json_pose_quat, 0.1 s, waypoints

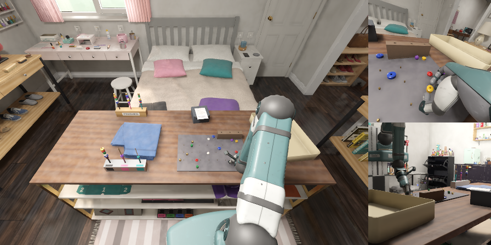R 477 -204 825, 36 23 -91, 53 -85 0, 15, tips 17 26 107, 17 69 108, 6 43 74. Base. Head -8 47. Camera -7 162 1680, 69 -10 -71, -14 -99 0
{"arm": {"position": [0.477, -0.204, 0.825], "rotation": [0.061, -0.939, -0.266, -0.209], "gripper": 0.015, "thumb": [0.017, 0.026, 0.107], "index": [0.017, 0.069, 0.108], "middle": [0.006, 0.043, 0.074]}, "base": [0.000, 0.000, 0.000], "head": [-0.140, 0.812]}

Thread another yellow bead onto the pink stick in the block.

{"arm": {"position": [0.477, -0.204, 0.824], "rotation": [0.060, -0.939, -0.266, -0.208], "gripper": 0.014, "thumb": [0.017, 0.028, 0.107], "index": [0.017, 0.066, 0.108], "middle": [0.006, 0.044, 0.074]}, "head": [-0.135, 0.814]}
